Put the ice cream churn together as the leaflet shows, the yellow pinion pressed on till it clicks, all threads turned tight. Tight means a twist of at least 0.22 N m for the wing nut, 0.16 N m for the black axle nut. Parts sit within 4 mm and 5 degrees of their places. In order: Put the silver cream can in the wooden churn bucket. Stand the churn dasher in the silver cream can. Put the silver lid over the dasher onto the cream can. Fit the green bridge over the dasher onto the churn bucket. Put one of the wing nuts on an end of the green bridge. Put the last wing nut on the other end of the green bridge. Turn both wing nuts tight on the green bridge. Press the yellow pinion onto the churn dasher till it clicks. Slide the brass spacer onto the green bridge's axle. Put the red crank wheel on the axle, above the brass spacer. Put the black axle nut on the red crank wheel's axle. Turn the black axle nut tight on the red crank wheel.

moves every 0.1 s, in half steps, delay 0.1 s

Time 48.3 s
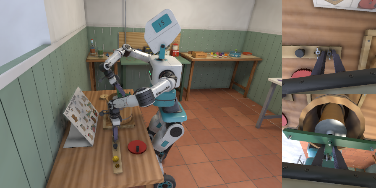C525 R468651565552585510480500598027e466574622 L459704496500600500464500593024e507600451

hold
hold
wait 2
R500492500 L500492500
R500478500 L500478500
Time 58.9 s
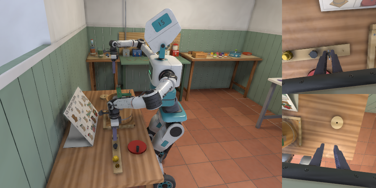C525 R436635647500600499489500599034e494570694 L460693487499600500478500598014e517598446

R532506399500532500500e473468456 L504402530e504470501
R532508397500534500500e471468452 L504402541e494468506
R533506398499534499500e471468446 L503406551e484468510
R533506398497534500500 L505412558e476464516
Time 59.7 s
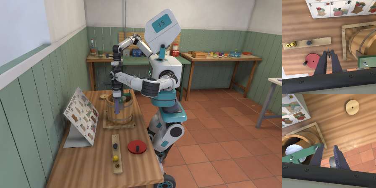C525 R450637606500600501534499594034e483557671 L462655507500600500478500598014e511585450

R513502459497508500500 L506434582e458456543
R507502482 L507444583e461456545
L507458578e465460547
R500500500 L506480557
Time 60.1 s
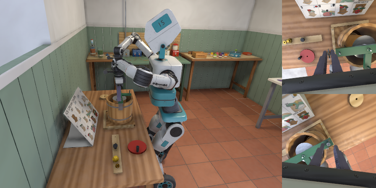C525 R453638595500600500543500590034e481554663 L463641524500600499478501598014e502575460

L503498534
L501506513
hold
hold
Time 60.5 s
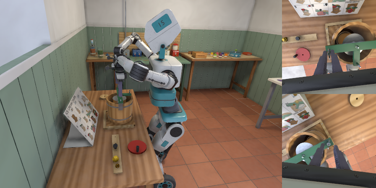C525 R453638595500600500543500590034e481554663 L464638533500600500478500598014e498571466

hold
R497516500 L499518501
R496530499 L500536503501500499500
R499538499 L500540503
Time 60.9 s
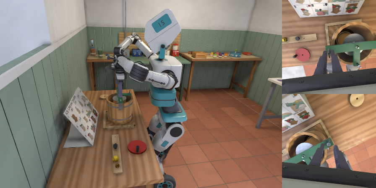C525 R453640595500600500543500590034e480556663 L464641533500600500478500598014e497573465

R500534500 L499532499500508500500
R500520500 L500518500501546501500
L499508501501588501500e496514496
L499504501500606500500e494514497
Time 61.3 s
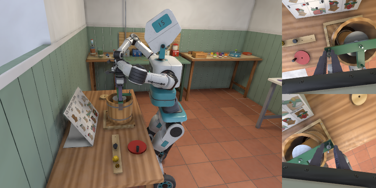C525 R453646595500600500543500590034e478557662 L465646533500600500502500600014e496576465

L499504501501602501500
L497504500501564501500
L499504499500524500500
hold
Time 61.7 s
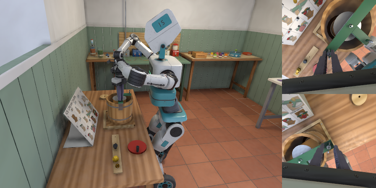C525 R453646595500600500543500590034e479557662 L465646533500600500557499582014e495579465

hold
L497504500500500500520
hold
hold
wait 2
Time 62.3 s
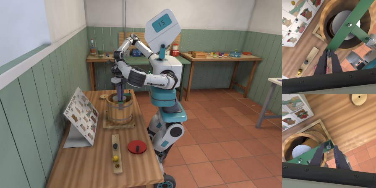C525 R453646595500600500543500590034e479557662 L464647533500600500558500582025e495579465

L500500500
R497500503500498500500 L504498496500498500500
R482500516500490500500 L517496483500490500500
R470502530501480499500 L525494466501480501500
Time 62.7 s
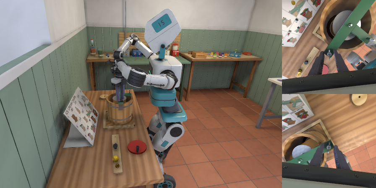C525 R452646596500600500541500591034e478558663 L465647533501600500557500582034e496579463

R483502545501476499500 L510496450501476501500e544498464
R509500551500476500500 L481498448500476500500e531502474
R547500529501476501500 L448500479499476499500
R572500498500476500500 L429500517497476500500
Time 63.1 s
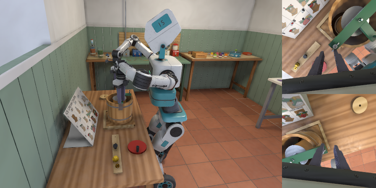C525 R449646603500600500527500596034e480560670 L466646524500600501543499590034e503580457

R549502464501476499500 L456500544499474501500
R507500448500476500500 L503500554500474500500
R476500459500474500500 L533500535501476501500
R455500480499474499500 L550500510501476501500
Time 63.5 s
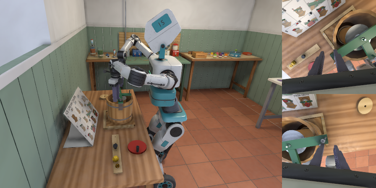C525 R458646599500600501509499600034e480559668 L458646531500600500525500597034e495578465

R446500495499476499500 L555500495500476500500e525490480
R445500502499478501500 L552502487499476499500e527492479
R462500527499476501500 L532502464500476500500e537502469
R485500550500476500500 L507500448501476499500
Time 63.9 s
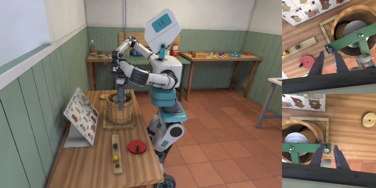C525 R447646597501600500487500599034e475564666 L470646530499600500505500600034e501577460

R529500548501476501500 L464500456500476497500
R567502529501476501500e530492541 L429500483499476499500
R562500491501476499500e511486503 L439500522497476500500
R529500456501476499500e487490468 L478500548499476501500
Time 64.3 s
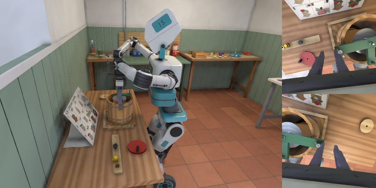C525 R452646605500600500471500596034e480564674 L463646523500600501488499599034e502578459

R494500449500476497500 L512500545500476503500
R469500461499476499500 L538500530500476500500
R453500471497476500500 L551500520500476500500
R449500480499476501500 L554500511501478499500
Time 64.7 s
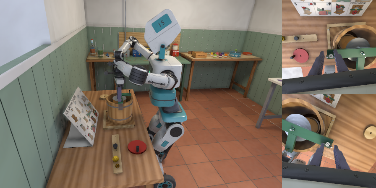C525 R452646596500600501452500588034e474565665 L465646532500600500468500595034e497575464

R453500507500476500500 L544500484501478499500e530494476
R465500536500476500500 L529500456500476500500
R503500557499476501500 L487500445500476500500
R547500558499476501500 L445500454500476497500
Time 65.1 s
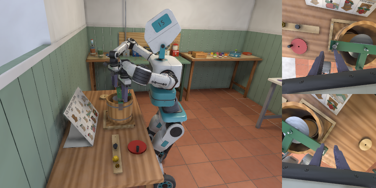C525 R443646599500600500437500577034e475568669 L473646527499600501452499587034e504575458

R559500520501476501500 L438500492499474499500
R547500473501476499500 L458500534500476500500
R518502453501476499500e484490459 L489500545499476501500
R488502452500476497500 L521500544499476501500e483478526
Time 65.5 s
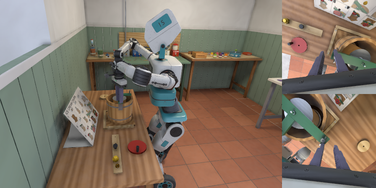C525 R453646600500600500424500564034e476567670 L462646528500600501436500577034e498574463

R473500453499476499500 L538500541501476501500e493478518
R463500458499476501500 L541500535503476500500
R455500486500476500500 L547500507501476499500
R452500517500476500500 L545500474500476500500
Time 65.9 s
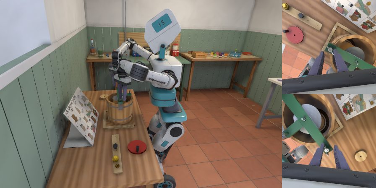C525 R448646592500600501414500551034e472567662 L469646535500600500424500565034e497571466

R479500552499478501500 L512502445500476500500
R517500571499478501500 L471502432501476499500
R544500544500476500500 L449500463499476499500
R552500498500474500500 L449500512499476499500
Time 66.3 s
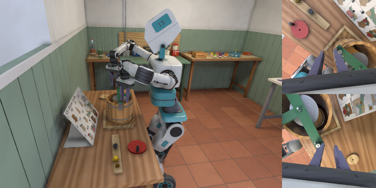C525 R446646602500600500406500533034e475571672 L470646525500600501412499548034e504574458

R532500464501476499500 L470500541499476499500e462476544
R511500449501478499500 L497500551500478500500
R505504463500486500500 L503504534500486503500
R510506487 L494506511
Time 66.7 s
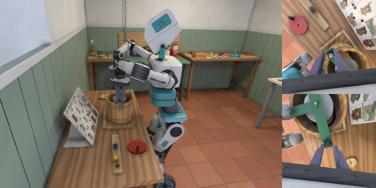C525 R451646596500600501402500517034e473570667 L466646532501600500406501534034e499570465

R507504501 L492504500
hold
hold
hold
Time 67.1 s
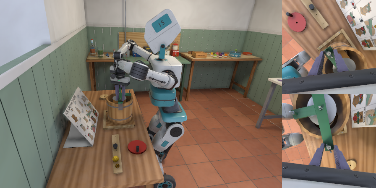C525 R452647595500600500401500515034e472570667 L465647533500600500405500532034e498570466

R500500500500500500466 L500500500500500500466
hold
hold
hold
L499500501
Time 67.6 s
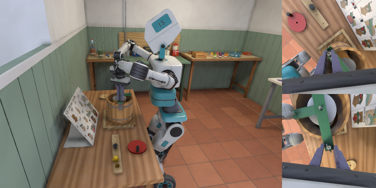C525 R452647595500600500401500515024e472570667 L465647533500600500405500532014e498570466

hold
hold
hold
R499500501500522500500e504490499 L499500501500522500500
R499500501500562500500 L499500501500562500500
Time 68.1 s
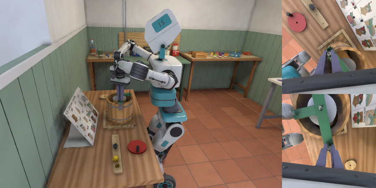C525 R453647595500600500402500517014e472570667 L465647533500600500406500534014e498570466

R500500503500590500500 L500500500500590500500
R499500504500598500500e510478496 L500500500500598500500
R500500506500598500500 L500500500500598500500
R500500506501598499500 L500500500500598500500e497514494
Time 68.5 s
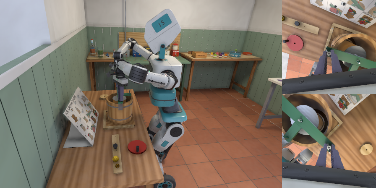C525 R452647595500600500440500580014e474565666 L465647533500600500455500589014e496575465

R501500507501598499500 L499500499500598500500
R504500507501598499500e514472491 L499500499500598500500
R504500507503598500500e516470490 L499500499500598500500
R507500507503598500500e514472489 L499500499500598500500
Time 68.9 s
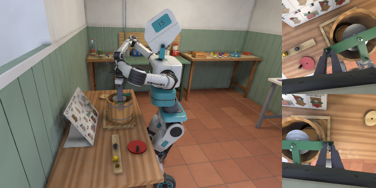C525 R452647595500600499510501599014e477560664 L465647533500600500527500596014e495578465

R507500507501576499500e513478490 L499500499500576500500
R507500507501536499500 L499500499501536501500
R507500507503510497500
hold
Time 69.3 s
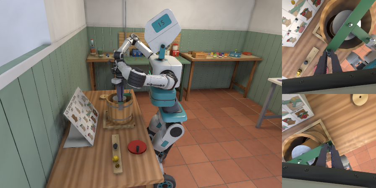C525 R453647595499600499542501591014e479557663 L465647533500600501558499582014e495580464

L500500497499502501500
R506500506503502497520
hold
hold
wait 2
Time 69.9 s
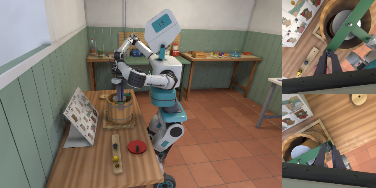C525 R453647596500600500543500590034e479557663 L465647533500600501558499582014e495580464

R500500500
R500494500
R500480500
R499468504
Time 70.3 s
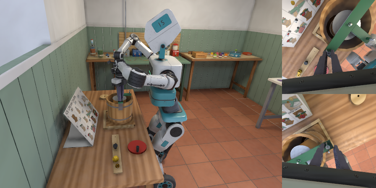C525 R453646596500600501543499590034e479556663 L465647533500600501558499581014e495580464

R494462514
R487464535
R478472565
R471480586
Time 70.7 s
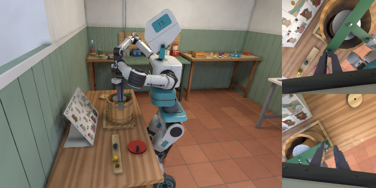C525 R451638602500600500543500590034e483556670 L465647533500600501558499581014e495580464

R469486593
R468490595500500500500
R467492596e531520554
R468494595e527522547
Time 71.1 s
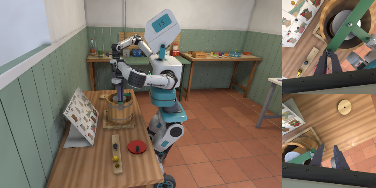C525 R444636623500600499543500590034e490561684 L465647533500600501558499581014e495580464

R469494588e517538545
R476496572 L500500497500510500500
R485498550 L499500496500526500500
R492496525 L499500496500530500500
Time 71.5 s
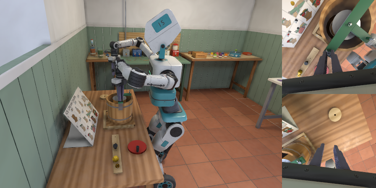C525 R438635639500600499543500590034e493567691 L465647533500600501560499580014e495580464

R494498509
hold
L499500496497504500500
hold
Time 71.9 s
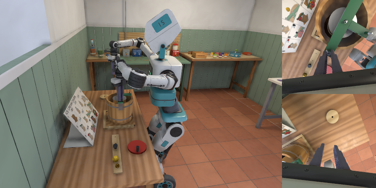C525 R437634643500600500543500590034e493568692 L465647533500600501569499572014e495581464

hold
L499500496499502501526
hold
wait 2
L499500499500502500500
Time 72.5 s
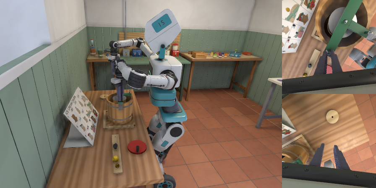C525 R437634642500600500543500590034e493568692 L465647533500600501570500572031e495581464

hold
L500492500
L501476499e506482503
L501460487
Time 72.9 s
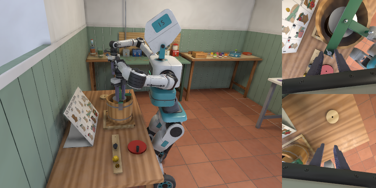C525 R437634642500600500543500590034e493568692 L465646533500600501570500571040e496579464

L501450470
L501464445
L501494419
L502524404
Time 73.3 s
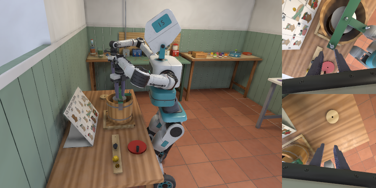C525 R437634642500600500543500590034e493568692 L465638524500600501570500571040e504580457

L502546401
L504556405e562540457
L504562408e563534464
L502566409
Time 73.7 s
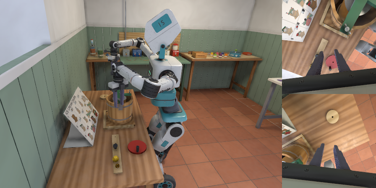C525 R437634642500600500543500590034e493568692 L465648502500600501570499571040e519589446

L502566412
L502568412
L501570414
L502570415
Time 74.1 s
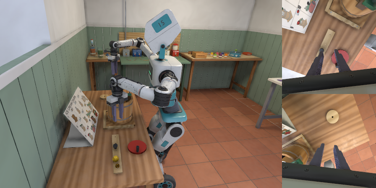C525 R437634642500600500543500590034e493568692 L466663483500600501570499571040e531597441

L502570415
L502570415
L502570415
L501568417
